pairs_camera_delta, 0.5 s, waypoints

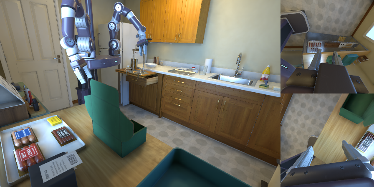R -338 -94 859, 32 86 39, -5 42 -90, 94. L 25 -365 1252, 4 100 -8, 75 -8 -65, 38. Base. Camera 469, 4 -94 -34

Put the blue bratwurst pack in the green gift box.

R: position x=-81 y=+78 z=-63 rotation rx=-2.0 ry=+11.5 rz=+6.9 | L: position x=+5 y=+11 z=+5 rotation rx=+2.8 ry=+45.5 rz=-4.2 | base forward=+0 left=+0 turn_left=+0.0
